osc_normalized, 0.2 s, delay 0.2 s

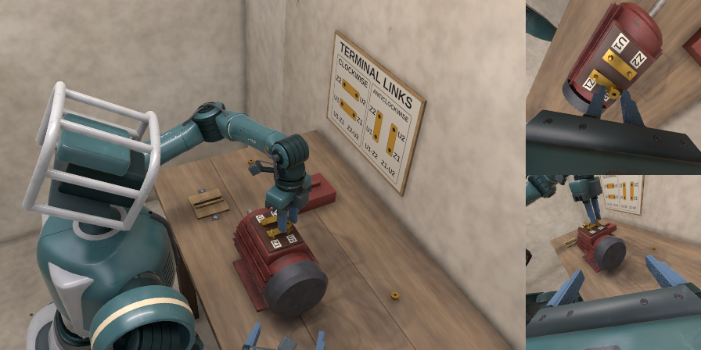R 297 -291 229, 57 75 -34, 81 -58 7, 110. L 429 -15 218, 0 -1 -100, 90 43 0, 29. Base. Camera 37 -758 1074, 31 70 -65, 92 -40 0

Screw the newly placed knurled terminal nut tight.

[0.000, 0.000, 0.000, 0.000, 0.000, 0.000, -1.00, 0.000, 0.000, 0.000, -0.003, 0.003, 0.709, 0.48, 0.000, 0.000, 0.000]
